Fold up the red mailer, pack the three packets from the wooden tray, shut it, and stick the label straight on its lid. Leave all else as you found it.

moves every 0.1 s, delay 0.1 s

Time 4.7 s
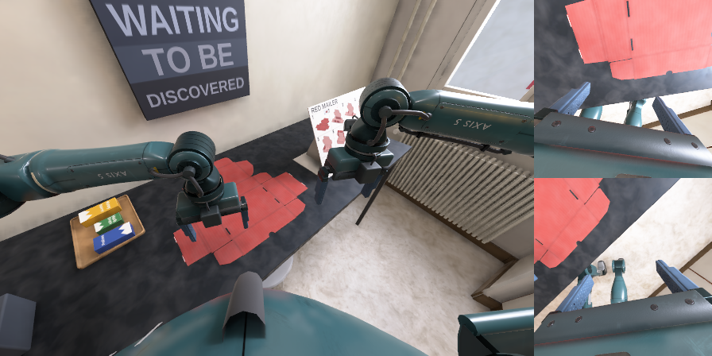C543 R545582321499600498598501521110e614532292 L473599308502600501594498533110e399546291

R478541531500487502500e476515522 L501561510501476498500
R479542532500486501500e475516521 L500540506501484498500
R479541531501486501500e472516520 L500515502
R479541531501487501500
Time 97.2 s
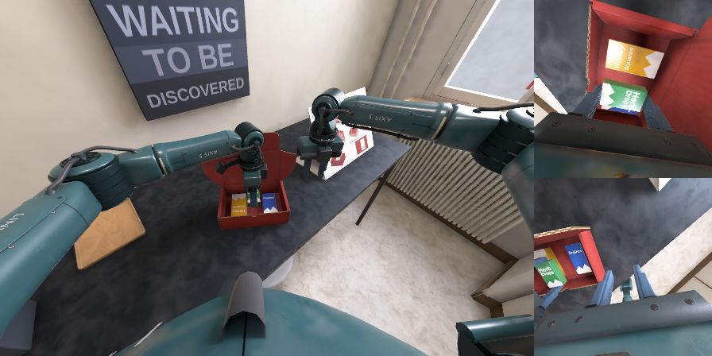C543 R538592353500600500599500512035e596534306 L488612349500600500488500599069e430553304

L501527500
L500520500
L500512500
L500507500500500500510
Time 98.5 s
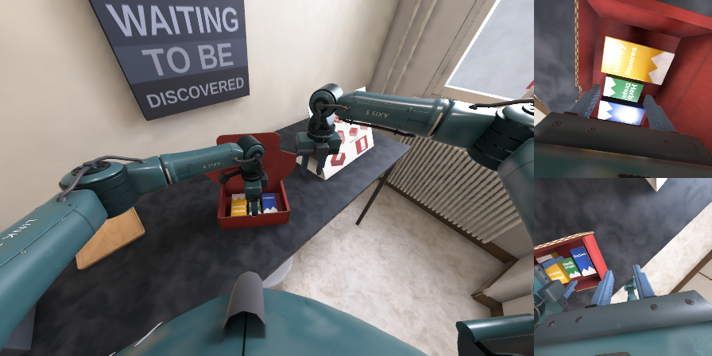C543 R536589355500600500600500501035e593533307 L488616349500600500488500599072e430554303

R485482510501547500500 L465452499
R484483510500548500500 L454459498
R484485513500549500500e477489507 L448462498499500500500
R484488514500548500500e476488506 L449464500
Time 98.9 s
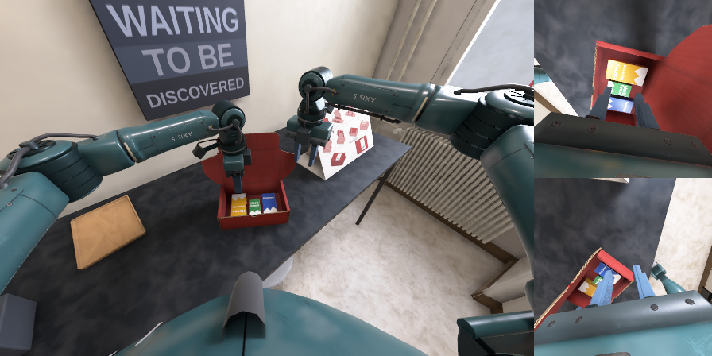C543 R530581359501600500581499441035e585530311 L475595348501600500488500599036e417544301

R485492517501548500500e474493507 L453465508
R487495520501545500500 L459469519
R491499522501531500500 L472479536499500501500
R495501522500514500500 L487491548
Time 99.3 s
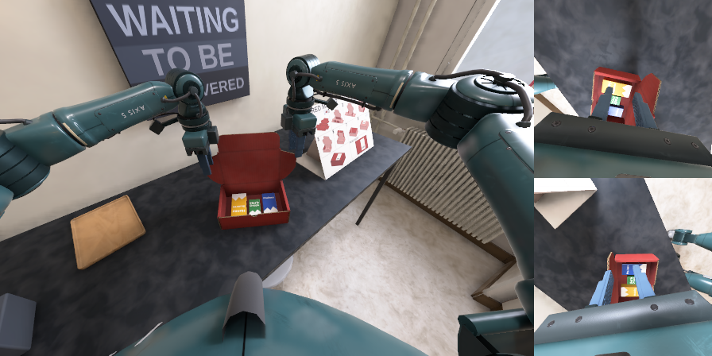C543 R523577366501600499525499403035e575526313 L456580351501600499489501599036e407537297

R498502516500504500500 L497499538
L499501517
hold
L500500500
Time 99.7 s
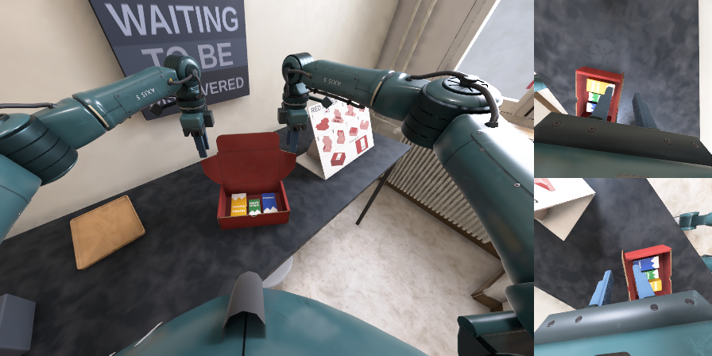C543 R522578372501600498512498401035e567527314 L452578364501600498489502599036e417535301

hold
hold
hold
L501500501
hold
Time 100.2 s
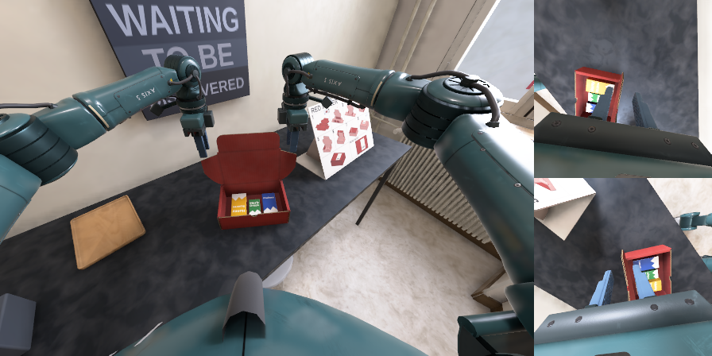C543 R522577372501600499512499401035e568527315 L452578365500600499489502599036e417535301

hold
hold
R499511499 L500511498
R499521498500500500485 L501521497500500500484
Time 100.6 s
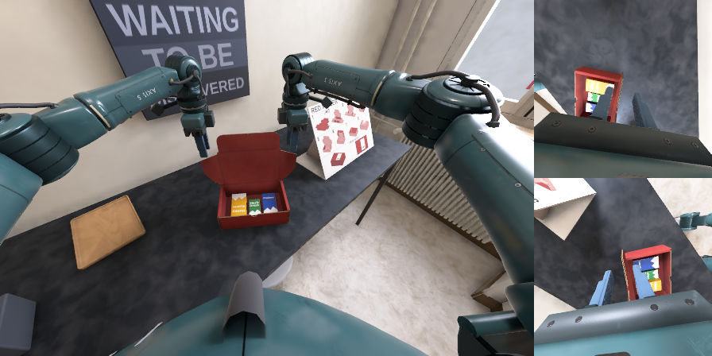C543 R522577372501600499512499401035e568527315 L452578365500600499489501599036e417535301

R499524499 L500525498
R500520499 L500520500
R500512499 L500512500
hold
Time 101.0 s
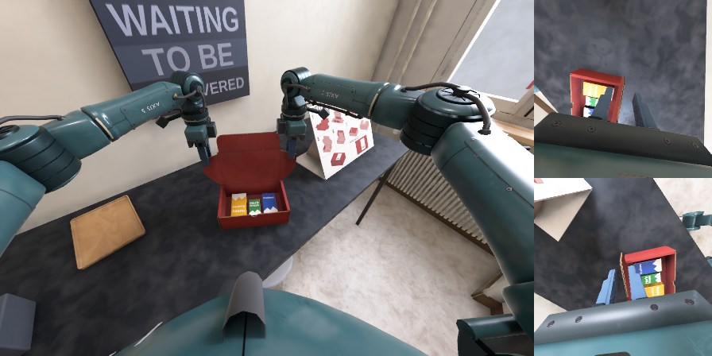C543 R522586372501600499512499401020e569531315 L452586364500600498489502599036e415539301

hold
R500500500500500500480 L500500500500500500479
hold
hold
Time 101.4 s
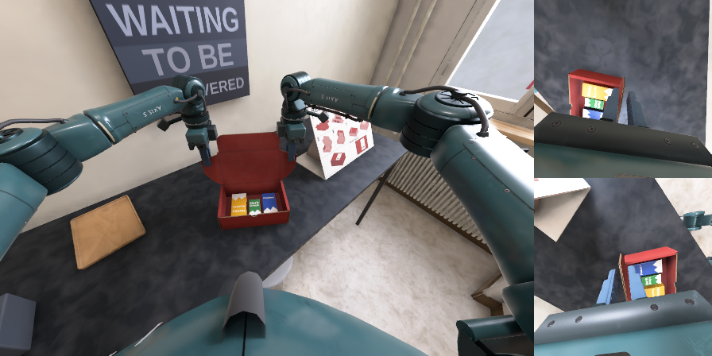C543 R522587372501600499512499401016e569532315 L452588364500600498489502599011e415540301

hold
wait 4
L500499500
hold
hold
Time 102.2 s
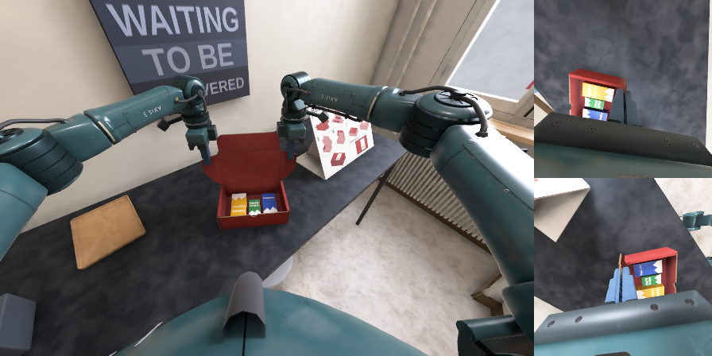C543 R522587372501600498512498401002e569532315 L452588364500600498489502599002e415540301

R500500497501510500500 L501499497500490500500
R500500494501521500500 L502499493500479500500
R499500489502533500500 L504499489501467500500
R497500485503543501500 L506500486502457500500
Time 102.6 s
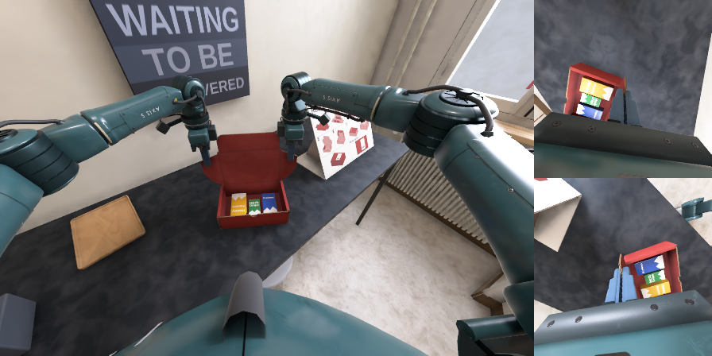C543 R522587370501600499492499400002e570532315 L452588362500600499469501595002e414540300

R494500483503550501500 L510500485502450499500
R491500483503552502500 L512500485502448499500
R488501484504553503500e506493498 L515501487502446498500
R486502485505552504500e504491498 L516501488503447498500
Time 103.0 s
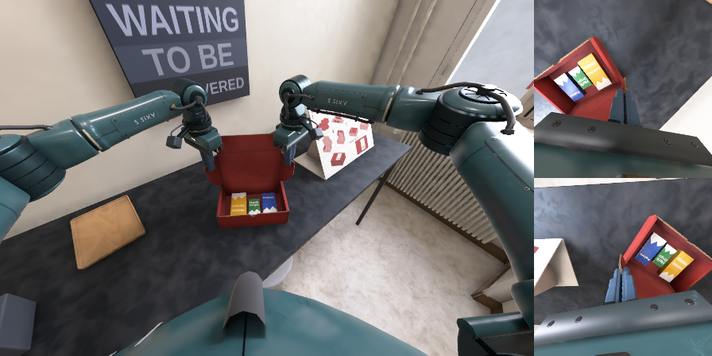C543 R520587363500600503429502429002e575530313 L456588357500600504415498552002e410541298

R485503486507549505500 L517502489505451497500
R487504488509542506500 L516504490508459497500
R491506487514529506500 L513506488513471497500
R495509485518517506500 L509509486517483498500
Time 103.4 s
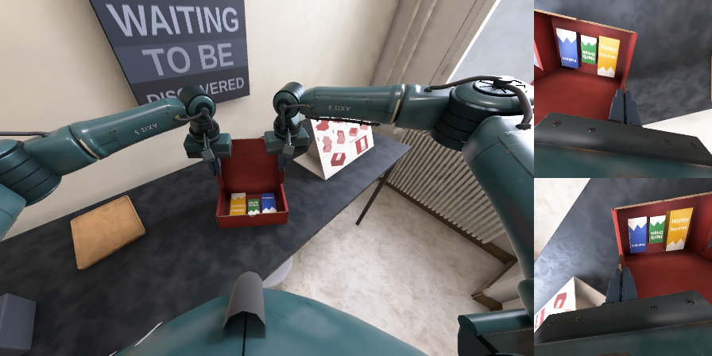C543 R515589358499599513401501488002e578527312 L462589353498599514401500489002e408542297

R498513481523507506500 L506513482522492500500
R500517479527501505500 L505517480526498501500
R500521479529499504500 L504520480528501503500
R500522481528499505500 L503521483527501503500
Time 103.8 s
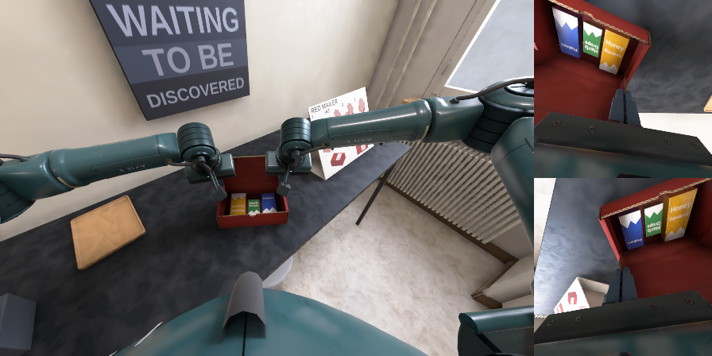C543 R515594351496588547400497498002e586526310 L464595345494588547402505479002e400546292

R499522484526498505500 L503522486526501503500
R498521487523498504500e495526505 L503521489524501502500
R497516490517498504500e494522504 L504516492518501502500e504514500
R497511493511498503500 L503511495512501502500e510486511
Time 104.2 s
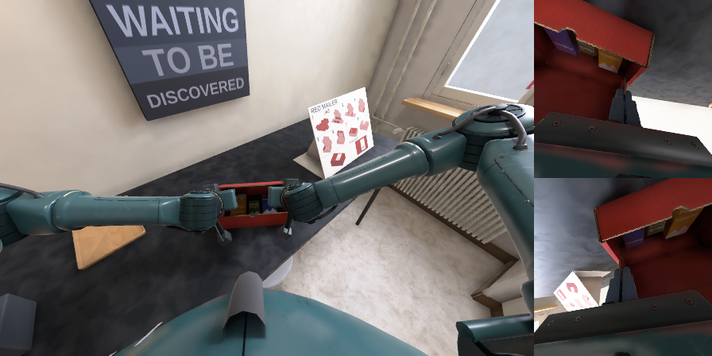C543 R515603346493565576400494497002e587535310 L465604340491565575402509481002e397556288

R497507496506497502500 L503506499506501501500e509479512
L502502501502501501500e506486507
hold
hold
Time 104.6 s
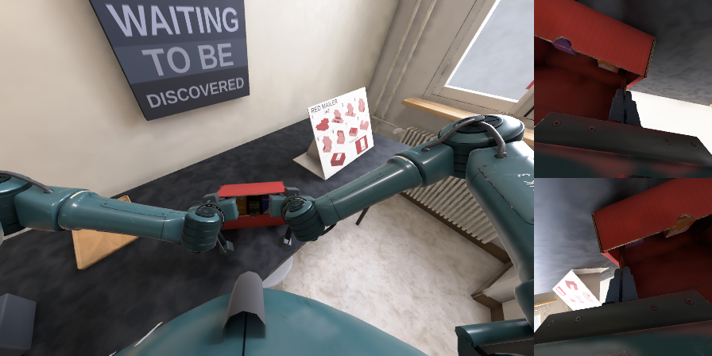C543 R516605345492558581400492496002e586540311 L465606339491559580402510482002e399551291

R497501498499498500514
hold
R498501499500498500500
hold
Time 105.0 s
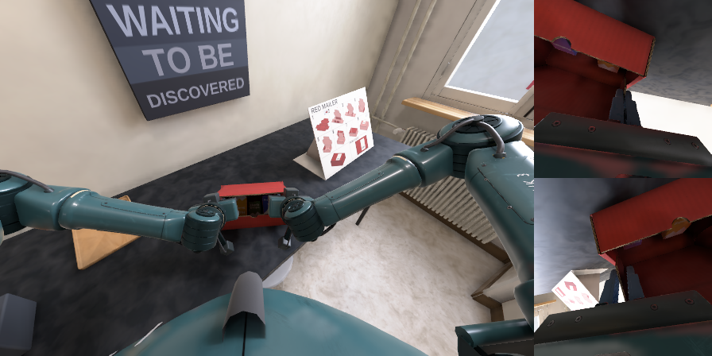C543 R515605344491559580400492495017e585540311 L465606339491559580402509482002e400551291

R500499498
R501489487500500500500
R505480476
R520482479499498501500
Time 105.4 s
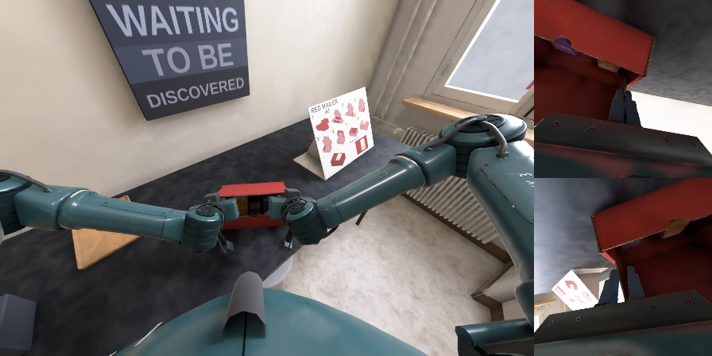C543 R515603341491559580400492495017e586539311 L466606339492559580402510483002e399551291

R534488492496494502500e551484473
R535487511492487503500
R524481525490481505540e564482449
R509481529490480506540e544492460
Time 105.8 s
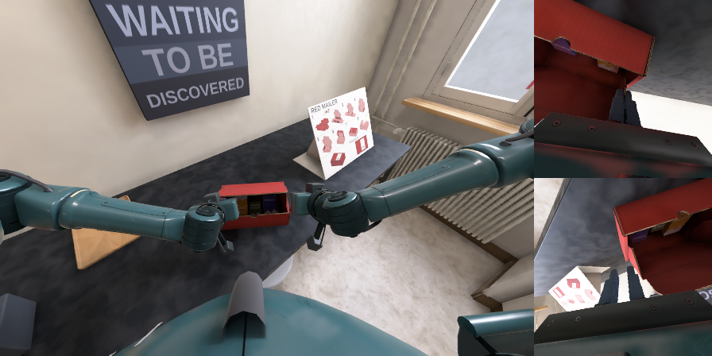C543 R527596340479564574402488483017e603533301 L465605339491559580402509483002e399551291

R497487525491482506540e519495480
R490490522492484505540e503489495
R491491522492484504540e494484502
R489493521492484504540e490486507
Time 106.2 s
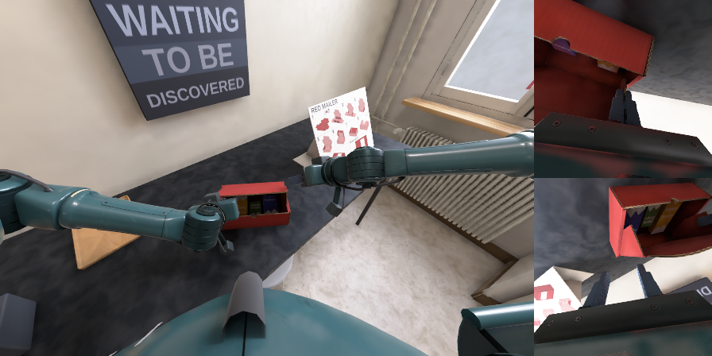C543 R526590350456570556411476461053e615529291 L465605339491559580402509483002e400551291

R484499520492484505535e488498512
R480505517492484505500e487514516
R478508516492484505500e486527518
R478508515491483505500e483536519
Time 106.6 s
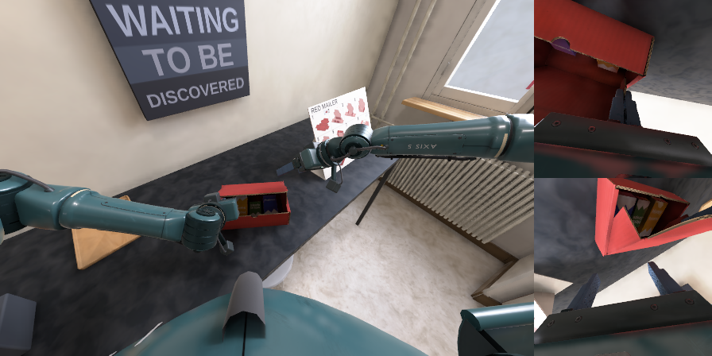C543 R519590358441572536424465445089e610528295 L465606339491559580402509483002e400551291

R474512514490481505500e474539523
R468515514489478506500
R464517513489478507500
R460521505491481506500
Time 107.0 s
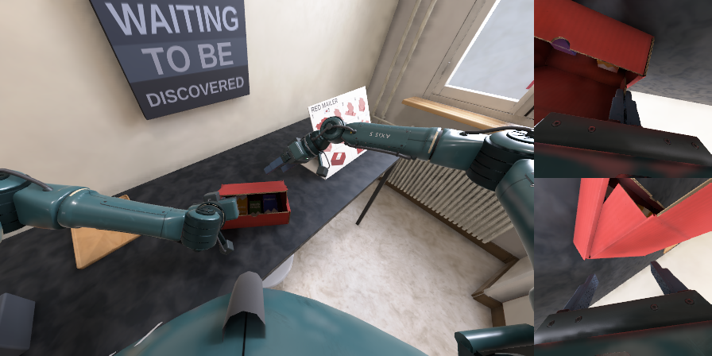C543 R507595364428569505446450433092e598542305 L465605339491559580402509483002e400550291

R458526497493486505500
R471525495496492502500
R489520498499498501491
R499513499
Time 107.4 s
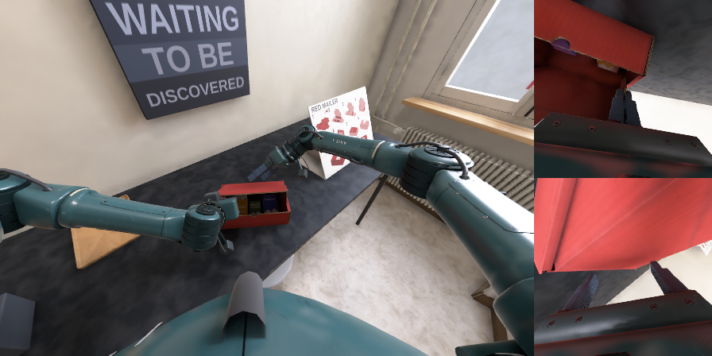C543 R493604364425565486462440429092e578554312 L465605339491559580402509483002e400550291

R500508497
R499504497
hold
R500504498500499499500
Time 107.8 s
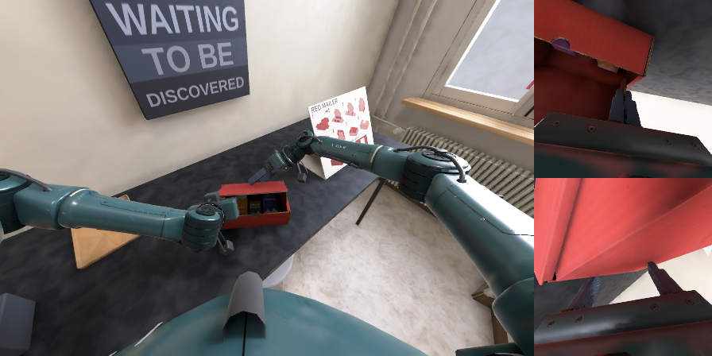C543 R493607364424564487462440430084e578556312 L465605339491559580402509483002e400550291

hold
hold
hold
L500500501500500500515
hold
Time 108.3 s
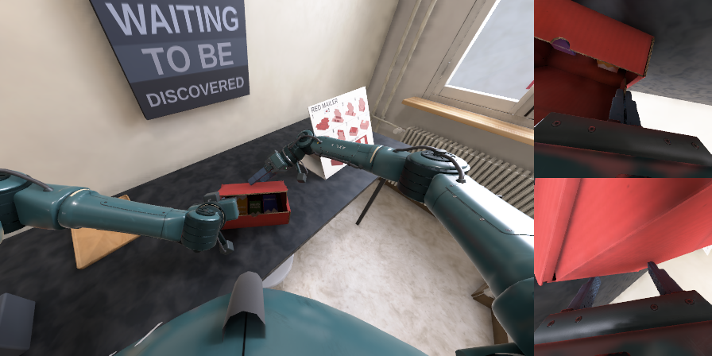C543 R493607363424564487462440430084e578556312 L465605339491559580402509483002e400550291

L500500500
hold
L501495494
L502485482500501500500
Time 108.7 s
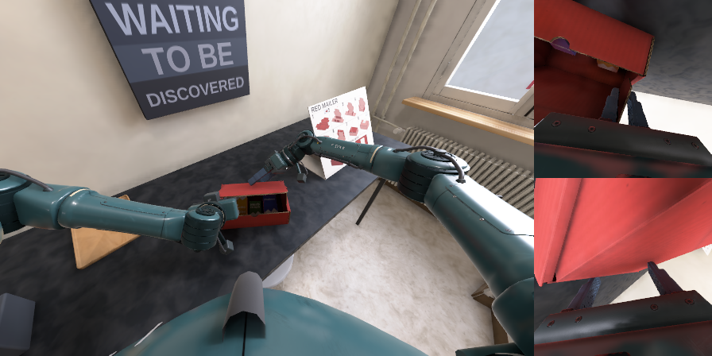C543 R493607363424564487462440430084e578556312 L465605339491559580402509483017e400550291

L496480475499502500500
L479484478497502500500e476484482
L468484489494501500483
L470474500490501500500
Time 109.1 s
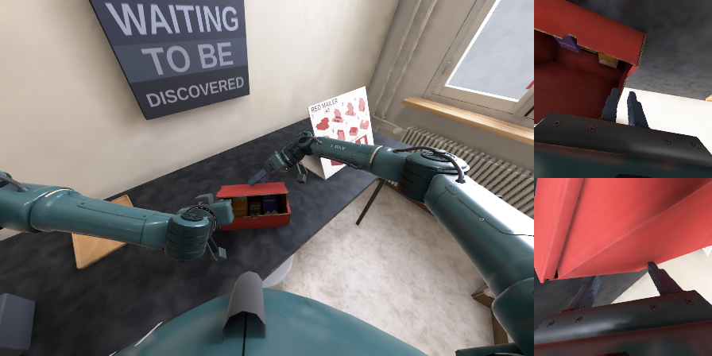C543 R493608363424564486462440429083e578556312 L462599331493560580402508485017e394547288

L485465509486502501500
L504459514481502501500
L524464511479502500500e522464518
L542477501480503500500
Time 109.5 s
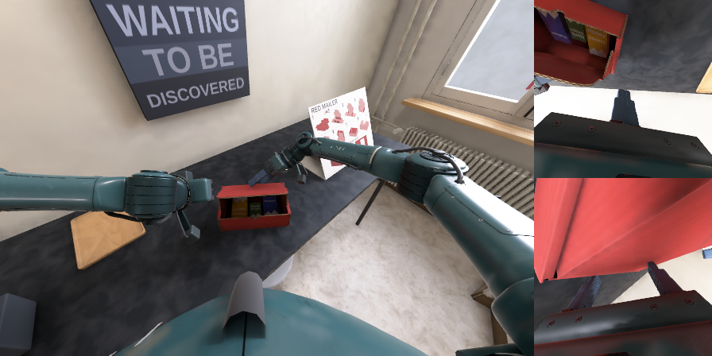C543 R493608363425564486462440429083e578557312 L456586333494574567401505485000e387535281

L551488494481503500500
L553494491481502500500
L553494492482502500500
L553494492484502500500
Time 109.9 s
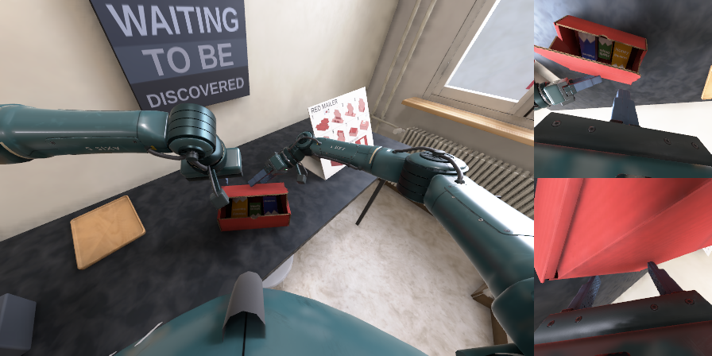C543 R493608363425564486462440429083e578557312 L475579333497590544401502488000e404526294

L550498492488502500500e547495518
L545508492494501500500
L533512495
L517508498
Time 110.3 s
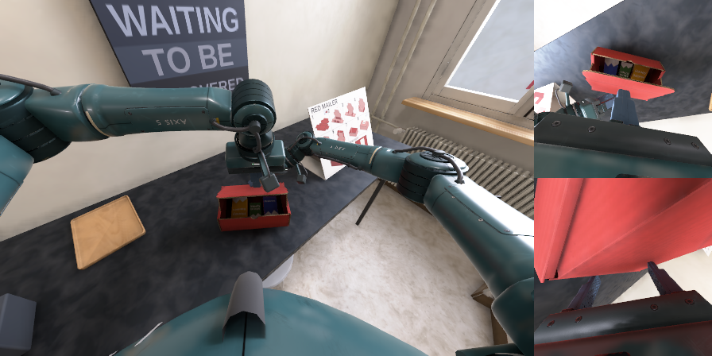C543 R493608363425564486462440429083e578557312 L496578330497596527400500491000e424525302

hold
hold
L499500500
hold
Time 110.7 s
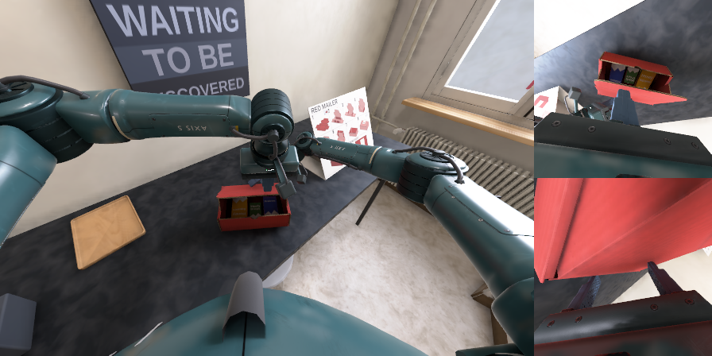C543 R493608363425564486462440429083e578557312 L500580329497596528400500491000e428526303

L500505497502500500500
L501515490505500500500
L502524485511501501500
R501500498 L502526484519501502500
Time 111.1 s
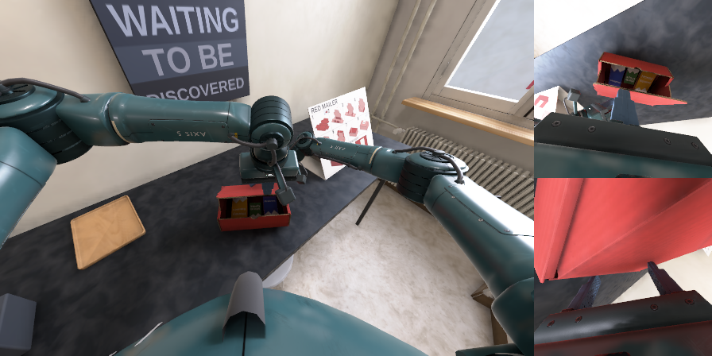C543 R493608363425564486462440429083e578557312 L500583327497595531400500490000e428527303

R502499497501501500500 L501524488524500502500
R502499497 L500518493526500502500
R502499497 L500512497525500502500
R501500498 L500508501525500502500
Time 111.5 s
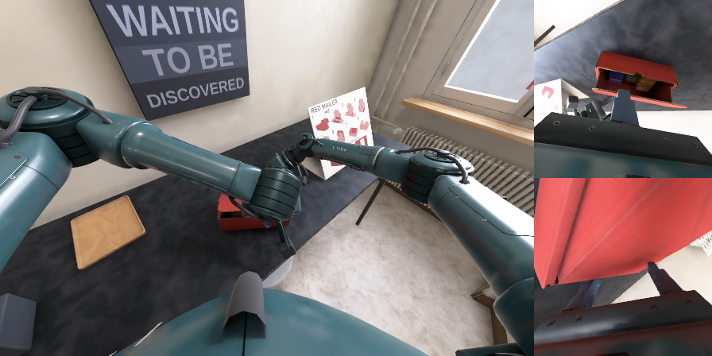C543 R494608362425565488461441429084e580556311 L501592322495581559400500491000e434528305

L500507504523500501500
L499507506520500501500e525502501
L499508508514499501500e524498499
L499509510508499501500e516496499
